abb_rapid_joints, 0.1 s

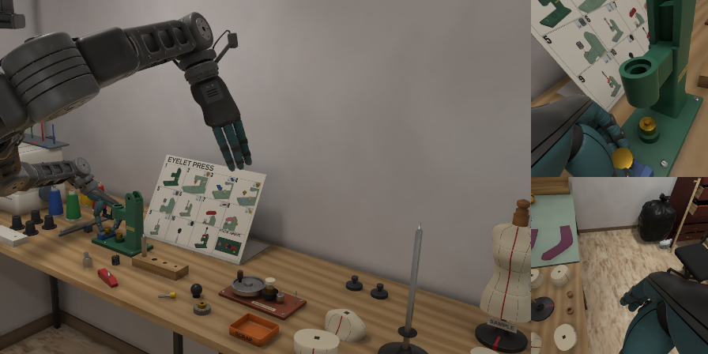R joints 122 11 -99 78 -85 97 -34, 578 13 526, 25 40 -88, 28 -90 -33, 96, tips 15 -12 123, 21 106 124, 4 106 125, -13 107 122. L joints -27 44 58 52 81 -73 -52, 170 774 46, -1 -31 -95, -95 -30 11, 21, tips 15 -28 124, 24 -64 125, 6 -64 125, -10 -41 59. Torso joints 415. Base. Camera 543 -1082 784, 8 96 -28, 100 -8 3
T_ROB_R: MoveAbsJ [121.5,11.3,-98.6,78.2,-84.9,97.0,-33.8], vmax, fine, tool0;
T_ROB_R: g_MoveTo 96.0;
T_ROB_R: Set_thumb [14.9,-12.0,123.1];
T_ROB_R: Set_index [21.1,105.7,124.2];
T_ROB_R: Set_middle [3.9,106.3,125.3];
T_ROB_R: Set_ring [-12.5,106.7,121.6];
T_ROB_L: MoveAbsJ [-26.8,43.6,58.3,52.3,80.6,-73.0,-51.6], vmax, fine, tool0;
T_ROB_L: g_MoveTo 20.6;
T_ROB_L: Set_thumb [15.2,-28.4,124.4];
T_ROB_L: Set_index [24.1,-63.9,125.4];
T_ROB_L: Set_middle [6.1,-64.3,125.2];
T_ROB_L: Set_ring [-9.8,-40.7,58.9];
Set_torso [415.2];
Set_base [0.0,0.0,0.0];

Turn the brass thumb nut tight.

T_ROB_R: MoveAbsJ [121.5,11.4,-98.6,78.4,-84.9,97.1,-33.8], vmax, fine, tool0;
T_ROB_L: MoveAbsJ [-20.8,50.9,52.6,39.5,82.9,-80.7,-69.0], vmax, fine, tool0;
T_ROB_L: g_MoveTo 6.0;
T_ROB_L: Set_thumb [15.9,-43.2,120.4];
T_ROB_L: Set_index [22.9,-56.9,123.5];
T_ROB_L: Set_middle [6.2,-57.0,122.6];
T_ROB_L: Set_ring [-9.8,-41.7,56.3];
